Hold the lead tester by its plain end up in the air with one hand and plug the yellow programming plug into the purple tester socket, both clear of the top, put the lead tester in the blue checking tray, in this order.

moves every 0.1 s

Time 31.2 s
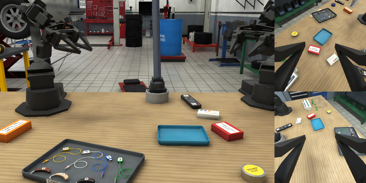C517 R462534452579554470468493405066 L582536458435558450439500579066

R501495499499500499494 L499495499499500501496
R500498496498499502500 L498499501499502499500
R499503491497497507493 L496506503500505496500
R496510482495494515500 L494514506501510492500
R493515473492492523494 L492521508502515488500
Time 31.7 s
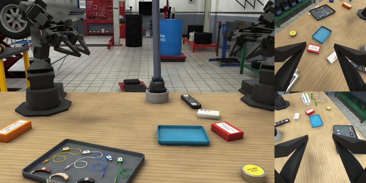C517 R461538449574561471473488404049 L582540459436562455445503583062

R490522464490489530500 L491528510502520486500
R488527457488486535493 L491532512503525485500
R488530453487483539500 L490537514504529486500
R487531450487480540494 L490542516505532487500
R487530450488478540500 L490546517506533490500
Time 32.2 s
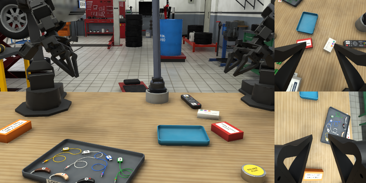C517 R456551433542587473505468405034 L578557465439578484483508598062

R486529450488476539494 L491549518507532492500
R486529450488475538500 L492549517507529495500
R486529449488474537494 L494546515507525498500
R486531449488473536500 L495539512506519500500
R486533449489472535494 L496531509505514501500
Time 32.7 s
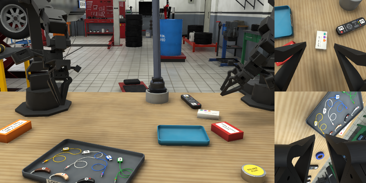C517 R450566414503595468554472421018 L576576471443582513522501597062

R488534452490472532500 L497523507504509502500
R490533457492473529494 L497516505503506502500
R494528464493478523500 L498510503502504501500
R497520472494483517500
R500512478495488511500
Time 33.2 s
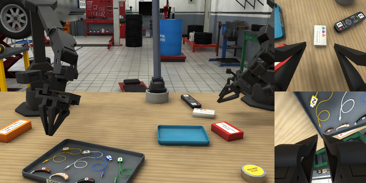C517 R445581401481589459582492444010 L575582473444581519530498595062

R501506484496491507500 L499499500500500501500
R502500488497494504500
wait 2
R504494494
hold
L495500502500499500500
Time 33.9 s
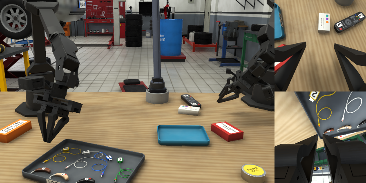C517 R445584399478588457586496449010 L575582473444580520531498595062

L489502506
L479503510498498499500
L469504512497498500500
L465504513496498500500
L466505513
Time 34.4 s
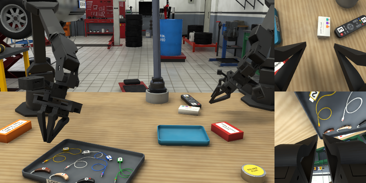C517 R445584399478588457586497449010 L568584477445582517529499596062

L470503511497499500500
L476502507
L482501504498499501500
L487499501498499501500
hold
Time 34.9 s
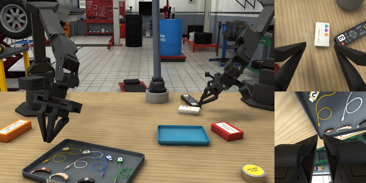C517 R445584399478588457586496449010 L560587481446583515528501596062

L493496498
L494496498
hold
hold
R501499495 L496502500
R496507495 L498511504498501501500
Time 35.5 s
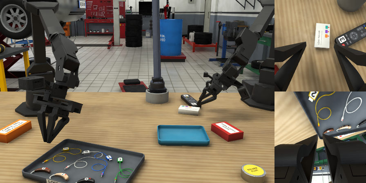C517 R445584398479587456586496449010 L559587481446583514527501596062

R493516495497498500500 L499520506
R491522495498497500500 L500525507499501500500
R494521495498496500500 L500523505
R497516496 L500517503
R499510497 L500512501
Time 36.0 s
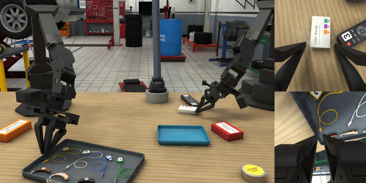C517 R443592397480587454588495453010 L559596484446583514529503596062

R499506498 L499508500
R499505498 L499506500
R499504499
R500503499 L499501500500500501500
hold
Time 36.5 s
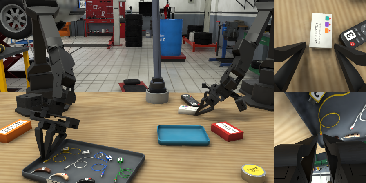C517 R443594397480587454588495453010 L559598483446583514529503596062

R500499499
hold
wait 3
R504495497498499500500
R507494496498498500500 L500499500500500500460
R507497498 L500499500500500500460
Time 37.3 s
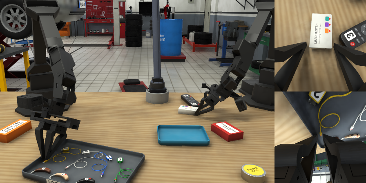C517 R443594397480586454588495453010 L559598483446583514529503596056

R506500500499498500500 L500499500500500500460
R504502500 L500499500500500500460
R502503500 L500499500500500500460
L500499500500500500490
L500499500500500500490
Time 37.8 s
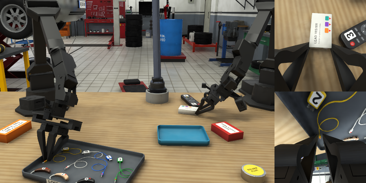C517 R444596397481586453589495454011 L559598483446583514529503596043

L500499500500500500490
R501499499500500500489
hold
hold
hold
hold
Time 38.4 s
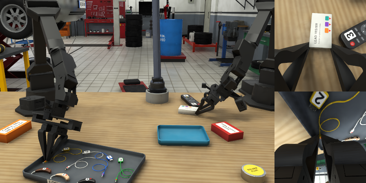C517 R444596397481586453589495454003 L559598483446583514529503596043

hold
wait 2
R505486497498499499500 L496487498500500502500
R508473496497499498500 L494475497499500502500
R510456497 L493462496498501503500
R510440496495500497500 L492451495497501504500
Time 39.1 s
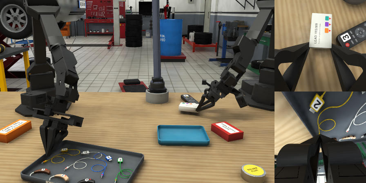C517 R445591398481587454589496455000 L559593483446583515528501596043

R508432498 L493447495
R507444498 L495458495
L495471495
R504477497
hold
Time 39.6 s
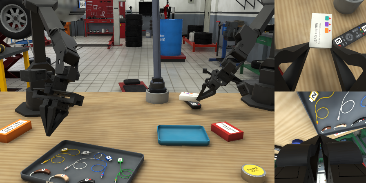C517 R446579399481586453589495455000 L559584483446583515530502595043

R501493497498500499500 L497495498499500501500
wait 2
L497495499
hold
R501493497498500499510
R499500497499500500500
R496509496
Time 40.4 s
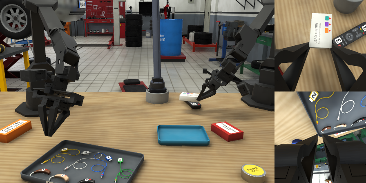C517 R446579399481586453589495455010 L559584483447583515530502595043

R493519493500500501500
R490527491501500501500
R490527491501499501500
R492525493
R495519495500499500500
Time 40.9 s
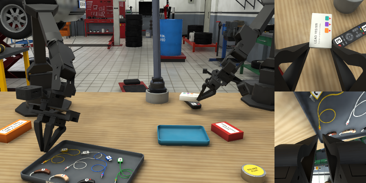C517 R443590396480587455589497455010 L559584483447583515530502595043

R498514498
R499508498
R500505499
R500504498
R499503499
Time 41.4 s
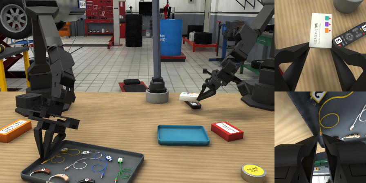C517 R443594396480587455589497455010 L559584483447583515530502595043

R499502499
hold
hold
hold
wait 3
R500500498
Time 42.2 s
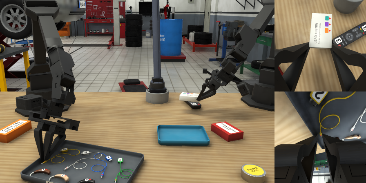C517 R443594396480587455589497455010 L559584483447583515530502595043

R501501498
R502503498
R501503498
hold
hold
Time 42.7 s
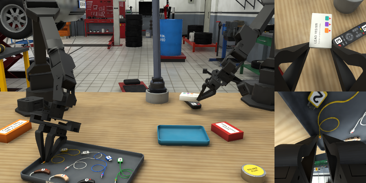C517 R443596396480587455590497456010 L559584483447583515530502595043

hold
hold
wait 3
R499499498500501500490
hold
hold
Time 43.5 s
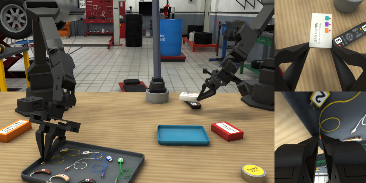C517 R443596396480587455589497455003 L559584483447583515530502595043

hold
hold
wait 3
R504485497498500499500 L496486498499500502500
R507472496 L495478497499500503500
R508456497497499498500 L495466496
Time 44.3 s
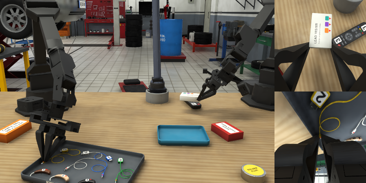C517 R443596396479587456589499455003 L559583483447584516529501596043

R509441496 L494457495497500504500
R508430498 L493453491498499503500
R506423500 L491453488
R507418503 L488455484500498502500
R508416505 L486458481501496502500
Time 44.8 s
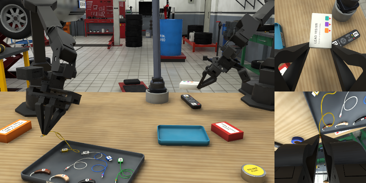C517 R445575397480587455590498456003 L557570481447583516528500596043

R509415507 L485463481503492501500
R509416507 L484470480505489501500
R508415508 L482475478506487500500
R508415509 L479475473507486500500
R510416512 L477474469507485500500
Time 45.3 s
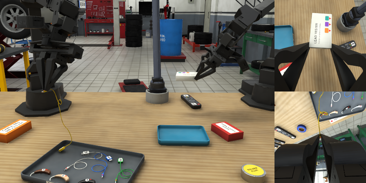C517 R447547400480587455590498456003 L551560474446583514513491599043

R514421516497499497500 L476474467507485500500
R521431522499495496500 L476473467507485500500
R526443529501490495500 L476473467507486500500
R531458535503486493500 L476472467507486500500
R535470540504483493500 L477473467507485500500
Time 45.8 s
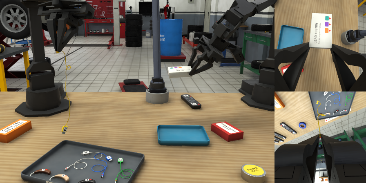C517 R456526409485589457593498464003 L543552461445583513491479597043

R538481544505482493500 L477473468506485500500
R541489547507481493500 L477473468506485500500
R544492546507480493500 L478472469505486500500
R546495543507480494500 L480473470505486500500
R546495543507480494500 L482474472504487500500
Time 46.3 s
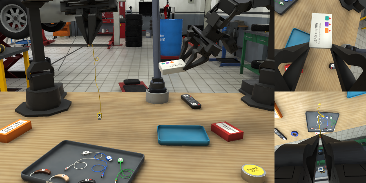C517 R472525426501594467599495489003 L534545449445583510470470590043

R546494543507480494500 L484476475504489500500
R546495543507480494500 L486478479503491501500
R546495544507480494500 L489481483502493501500
R546494544507480495500 L492484487501495501500
R545494544507480495500 L493486491500496501500
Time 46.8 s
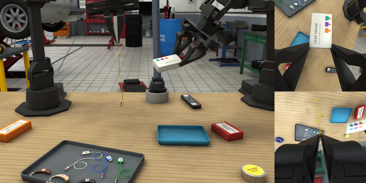C517 R490526443515597480598488515003 L529540442445583508458465584043

R541495541508480495500 L495486493500497502500
R538496536508481495500 L496487494500497502500
R536498525506484495500 L497488496
R535501513504489495500
R530504495
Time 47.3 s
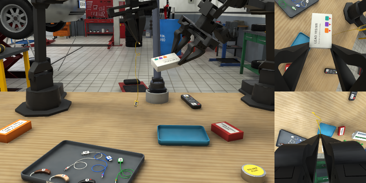C517 R505527456521598494591482537003 L528539440445583507455464582043

R525504482
R517503477
R511500479
R508498485
R507496490
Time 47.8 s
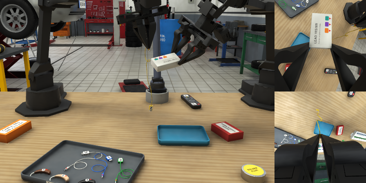C517 R512531450522597496590481539003 L528539440445583507455464582043

hold
R503493496
R502492497
hold
hold
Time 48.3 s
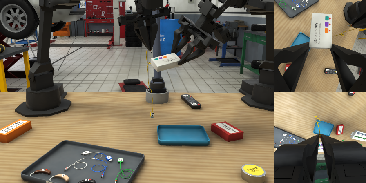C517 R512532449522597496590481539003 L528539440445583507455464582043

hold
hold
hold
hold
hold
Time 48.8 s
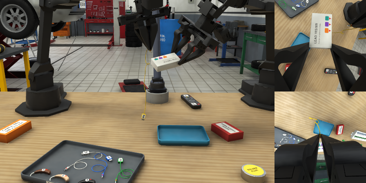C517 R513532449522597496590481539003 L528539440445583507455464582043

hold
hold
hold
hold
hold
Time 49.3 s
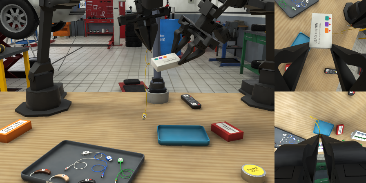C517 R513532449522597496590481539003 L528539440445583507455464582043

hold
hold
hold
hold
hold
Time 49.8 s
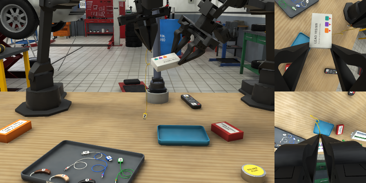C517 R513532449522597496590481539003 L528539440445583507455464582043

hold
hold
hold
hold
hold
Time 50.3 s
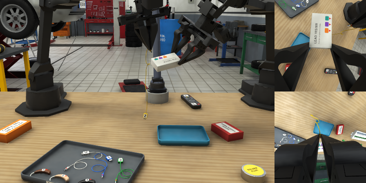C517 R513532449522597496590481539003 L528539440445583507455464582043

hold
hold
hold
hold
R505497494501501496500
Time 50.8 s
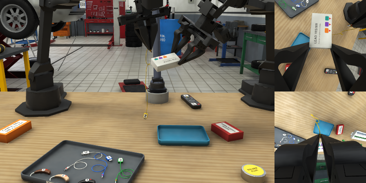C517 R513532449522597496590481539003 L528539440445583507455464582043

R508502490503502493500
R512502485504503490500
R513499483504503489500
R510499486
R506498491
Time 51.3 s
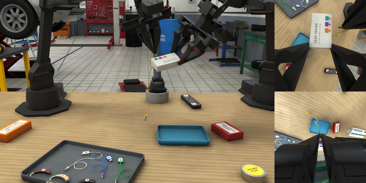C517 R516535444530595500589471535003 L528539440445583507455464582043

R504495494500500497500
R504494496
hold
hold
hold
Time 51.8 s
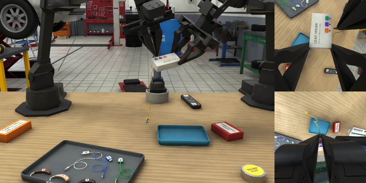C517 R517536443531595501589470534003 L528539440445583507455464582043

hold
hold
hold
hold
hold
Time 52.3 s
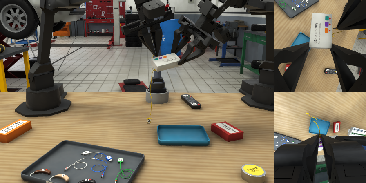C517 R517536443531595501589470534003 L528539440445583507455464582043

hold
hold
hold
hold
hold
